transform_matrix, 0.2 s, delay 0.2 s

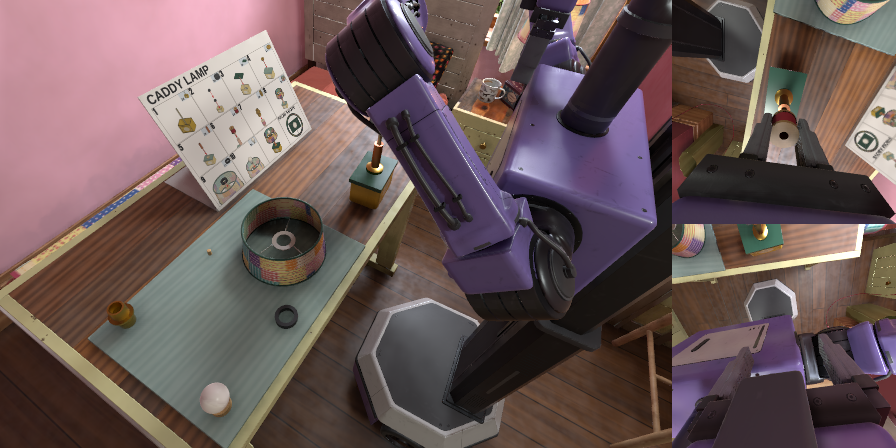R 147 -145 1166, 0 0 -100, 0 -100 0, 94. L 373 -117 986, 0 0 -100, 100 3 0, 34. Base. Camera 175 546 1436, 26 -58 -77, -89 -46 5
right matrix: 1.000 0.000 -0.001 0.147 0.000 -1.000 0.001 -0.145 -0.001 -0.001 -1.000 1.166; gripper: 0.094
left matrix: -0.032 0.999 0.002 0.373 0.999 0.032 0.004 -0.117 0.004 0.002 -1.000 0.986; gripper: 0.034
base: 0.000 0.000 0.000

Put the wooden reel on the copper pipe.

left matrix: -0.032 0.999 0.002 0.373 0.999 0.032 0.003 -0.118 0.003 0.002 -1.000 0.974; gripper: 0.023
